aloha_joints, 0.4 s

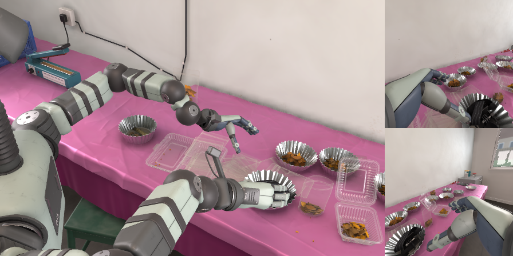R joints 132 38 61 112 41 27 26, 601 -89 238, 46 65 -61, 86 -50 11, 81, tips 13 -10 103, 18 88 104, 3 89 105, -11 90 102. L joints 101 45 89 99 53 39 5, 657 169 171, 54 -49 -68, -76 -64 -14, 81, tips 13 10 103, 18 -89 104, 4 -90 105, -11 -90 102. Torso joints 561. Camera 308 -646 843, 18 79 -59, 98 -21 1
[1.769, 0.782, 1.552, 1.735, 0.918, 0.684, 0.083, 1.00, 0.013, 0.010, 0.103, 0.018, -0.089, 0.104, 0.004, -0.090, 0.105, -0.011, -0.090, 0.102, 2.302, 0.659, 1.059, 1.950, 0.716, 0.467, 0.453, 1.00, 0.013, -0.010, 0.103, 0.018, 0.088, 0.104, 0.003, 0.089, 0.105, -0.011, 0.090, 0.102, 0.561]

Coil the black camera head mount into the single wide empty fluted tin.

done
